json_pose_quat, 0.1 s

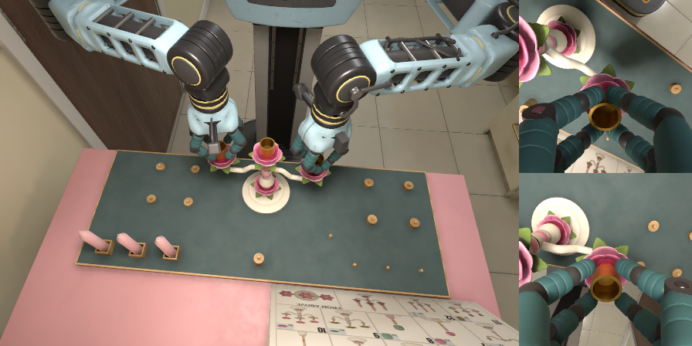R 452 -118 188, 0 0 -100, 22 -98 0, 17, tips 18 -16 131, 19 17 131, -19 16 131, -19 -16 131. L 463 72 185, 0 0 -100, -54 84 0, 0, tips 19 7 130, 19 -9 130, -19 -9 130, -19 8 130. Base. Camera 783 -6 696, -48 -5 -87, -9 100 -1
{"right": {"position": [0.452, -0.118, 0.188], "rotation": [0.001, 0.994, 0.110, -0.002], "gripper": 0.017, "thumb": [0.018, -0.016, 0.131], "index": [0.019, 0.017, 0.131], "middle": [-0.019, 0.016, 0.131], "ring": [-0.019, -0.016, 0.131]}, "left": {"position": [0.463, 0.072, 0.185], "rotation": [0.000, 0.283, -0.959, 0.000], "gripper": 0.000, "thumb": [0.019, 0.007, 0.130], "index": [0.019, -0.009, 0.130], "middle": [-0.019, -0.009, 0.130], "ring": [-0.019, 0.008, 0.130]}, "base": [0.000, 0.000, 0.000]}

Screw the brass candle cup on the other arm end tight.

{"right": {"position": [0.451, -0.118, 0.188], "rotation": [0.002, 0.911, 0.411, -0.002], "thumb": [0.018, -0.016, 0.132], "middle": [-0.019, 0.017, 0.131], "ring": [-0.019, -0.015, 0.131]}, "left": {"rotation": [0.001, -0.032, -0.999, 0.000], "thumb": [0.018, 0.006, 0.130], "index": [0.019, -0.006, 0.129], "middle": [-0.019, -0.007, 0.129], "ring": [-0.019, 0.005, 0.129]}}
